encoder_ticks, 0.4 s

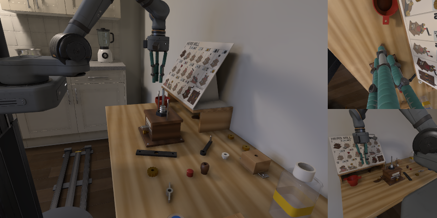R joints 12 -36 28 91 -21 72 -104, 561 127 193, -1 -1 -100, 94 33 -1, 23. Torso joints 775. Base. Camera 303 -732 381, 31 88 -36, 95 -31 4
2180,1633,2363,3089,1814,2872,860,23,775,0,0,2048

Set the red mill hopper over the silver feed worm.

2120,1612,2514,3017,1853,2767,725,23,775,0,0,2048
